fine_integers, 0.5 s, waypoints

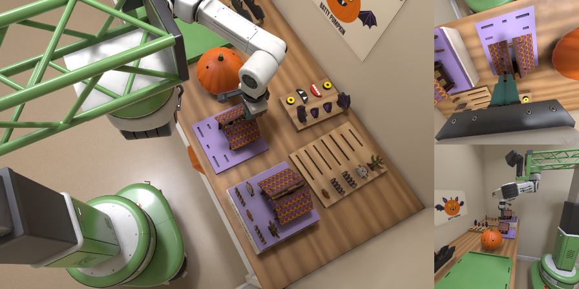R 614 30 203, 0 0 -100, 5 100 0, 5. Base. Camera 331 -334 1076, 16 33 -93, 90 -43 0
61371,2984,20290,711,31389,26,479,0,0,0

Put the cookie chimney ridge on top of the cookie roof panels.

59546,5618,18996,-197,31412,25,438,2,-2,0
